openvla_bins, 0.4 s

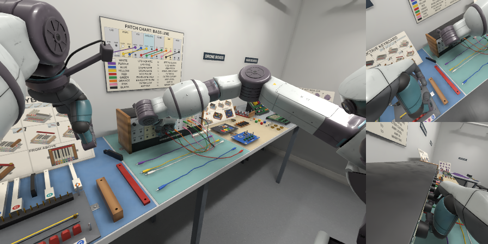R -95 60 880, -11 70 71, 77 -39 50, 0, tips 19 44 133, 27 73 137, 9 56 79. L -222 59 398, 18 94 28, 51 15 -85, 10, tips 24 -37 133, 26 -80 135, 9 -55 93. Base. Camera 450, 7 -93 -36

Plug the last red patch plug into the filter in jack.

164 106 76 121 122 133 16 131 127 128 128 130 127 128 127 138 189 130 176 137 102 117 23 128 128 128 128 128 128 128 128 128 128 128 128
